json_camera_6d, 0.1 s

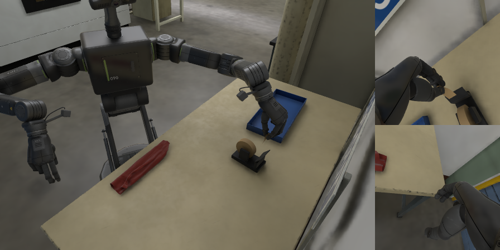R -467 160 892, 0 76 65, 36 60 -71, 68, tips 15 5 124, 24 88 126, 6 88 125, -10 40 66, -22 39 59. L 288 34 897, -1 76 65, -74 -44 50, 0, tips 15 -40 125, 24 -52 126, 7 -49 126, -10 -42 57, -22 -41 52. Base. Camera 1592, 0 -76 -64
{"right": {"position": [-0.467, 0.160, 0.892], "rotation": [0.934, -0.228, 0.274, 0.356, 0.605, -0.712], "gripper": 0.068, "thumb": [0.015, 0.005, 0.124], "index": [0.024, 0.088, 0.126], "middle": [0.006, 0.088, 0.125], "ring": [-0.010, 0.040, 0.066], "little": [-0.022, 0.039, 0.059]}, "left": {"position": [0.288, 0.034, 0.897], "rotation": [-0.668, 0.480, -0.568, -0.744, -0.442, 0.501], "gripper": 0.000, "thumb": [0.015, -0.040, 0.125], "index": [0.024, -0.052, 0.126], "middle": [0.007, -0.049, 0.126], "ring": [-0.010, -0.042, 0.057], "little": [-0.022, -0.041, 0.052]}, "base": [0.000, 0.000, 0.000]}

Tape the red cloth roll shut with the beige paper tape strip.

{"right": {"position": [-0.471, 0.159, 0.892], "rotation": [0.934, -0.227, 0.275, 0.356, 0.606, -0.711], "gripper": 0.068, "thumb": [0.015, 0.005, 0.124], "index": [0.024, 0.088, 0.126], "middle": [0.006, 0.088, 0.125], "ring": [-0.010, 0.040, 0.066], "little": [-0.021, 0.038, 0.059]}, "left": {"position": [0.242, 0.035, 0.900], "rotation": [-0.661, 0.479, -0.578, -0.748, -0.479, 0.459], "gripper": 0.000, "thumb": [0.016, -0.051, 0.122], "index": [0.022, -0.047, 0.124], "middle": [0.006, -0.043, 0.123], "ring": [-0.010, -0.041, 0.058], "little": [-0.021, -0.040, 0.053]}, "base": [0.000, 0.000, 0.000]}
